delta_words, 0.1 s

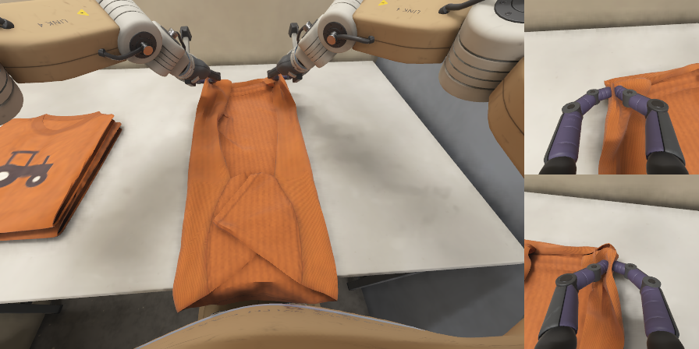R 57 327 600, -25 68 69, 96 9 27, 0, tips 0 -11 144, 0 6 143. L -166 324 575, 10 67 74, 99 -9 -6, 0, tips 0 11 143, 0 -5 141. Base. Head -6 54. Camera 1185, 0 82 58, 100 0 0

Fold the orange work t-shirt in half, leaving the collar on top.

R up 4 near 1 close 1t500529482i500462471 L up 5 near 1 tipaway 0t500472483i500535475 B500500500 E500499
